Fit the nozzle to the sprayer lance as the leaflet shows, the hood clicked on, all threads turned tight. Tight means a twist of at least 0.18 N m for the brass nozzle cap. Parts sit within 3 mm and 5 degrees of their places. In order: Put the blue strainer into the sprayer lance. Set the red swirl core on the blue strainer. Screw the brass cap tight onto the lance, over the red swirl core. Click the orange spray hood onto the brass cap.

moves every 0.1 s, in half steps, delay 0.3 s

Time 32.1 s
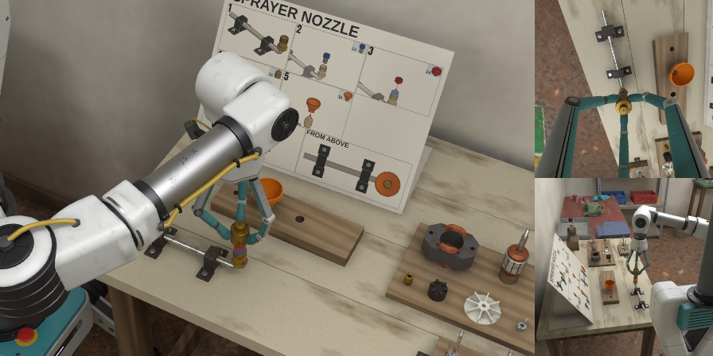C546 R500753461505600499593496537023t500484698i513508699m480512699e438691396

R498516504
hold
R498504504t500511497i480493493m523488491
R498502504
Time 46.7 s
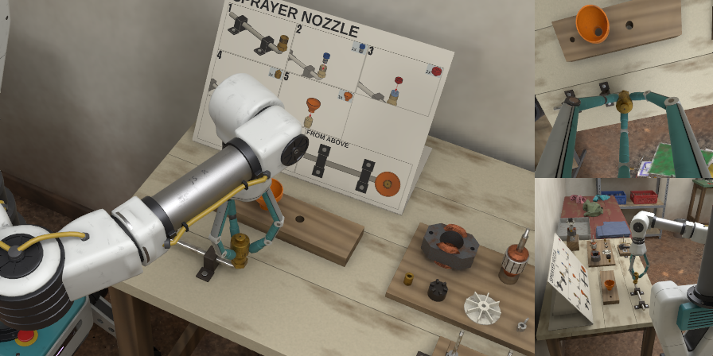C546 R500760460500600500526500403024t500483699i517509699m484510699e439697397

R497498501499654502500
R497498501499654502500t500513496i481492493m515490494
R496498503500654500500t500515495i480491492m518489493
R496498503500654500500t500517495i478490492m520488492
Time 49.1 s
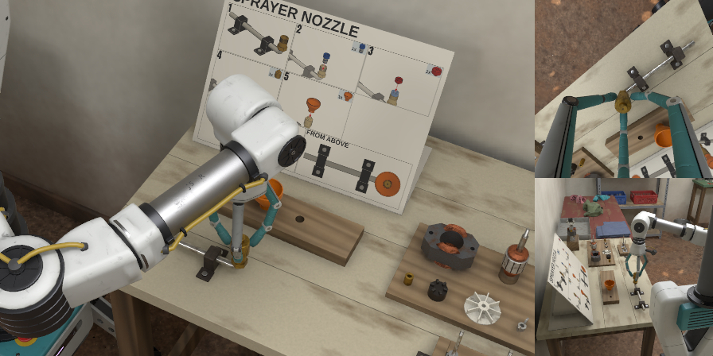C546 R500760460501600501496499600033t500477700i520511699m480511700e439701397

R499498502500356500500
R499498502500356500500
R499498502500354500500
R499498502500354500500
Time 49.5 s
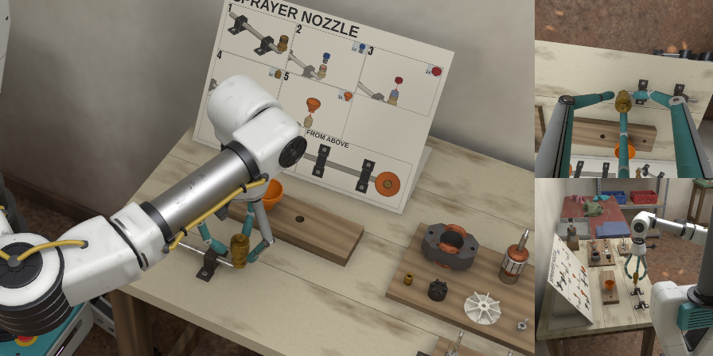C546 R500760460500600501427500569041t500473700i523513699m477513700e439700397

R501498503500356500500
R501498503500356500500
R500498504501356498500
R498498504501356498500
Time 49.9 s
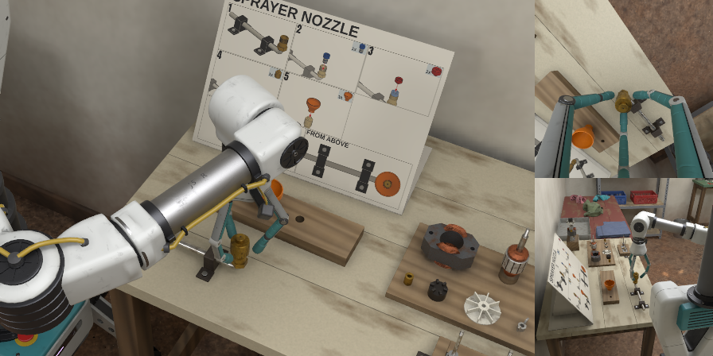C546 R500760460500600501400499507041t500473700i523513699m477513700e439699397

R498498504501356498500
R499496502500354500500
R499498502498354499500
R499498502498354499500
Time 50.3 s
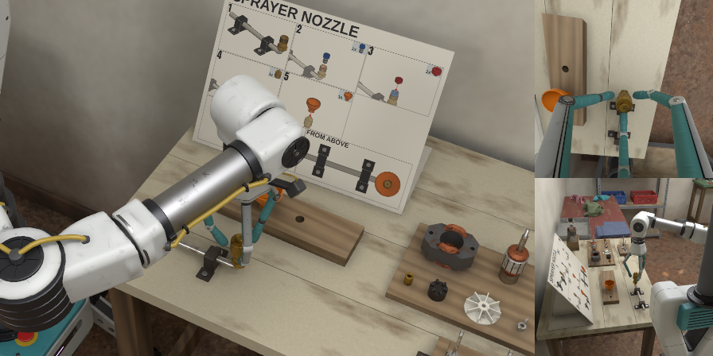C546 R500760460499600500430500428041t500473700i523513699m477513700e439698397

R498498504500356500500
R498498504500356500500
R499498502500356500500
R499498502500356500500
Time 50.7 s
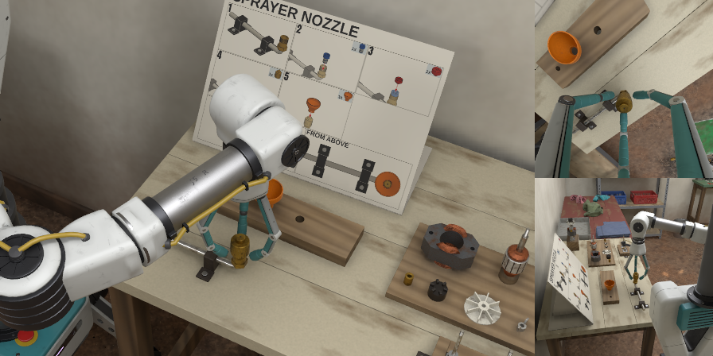C546 R500760460499600500501500400041t500473700i523513699m477513700e439697397

R499496502500356500500
R498498504500358500500t500503500i498499500m503499500
R498498504500376500500t500505500i496498500m505498500
R498498504500400500500t500505500
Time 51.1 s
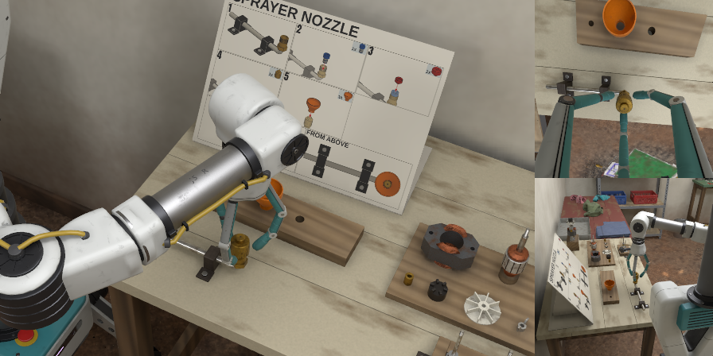C546 R500760460500600499571500429041t500473700i523513699m477513700e439696397

R499498502500436500500t500505500i496498500m504497500
Rt500505500i496498500m504497500
R499498502500486500500t500505500i496498500m501500500
Rt500501500i501500500
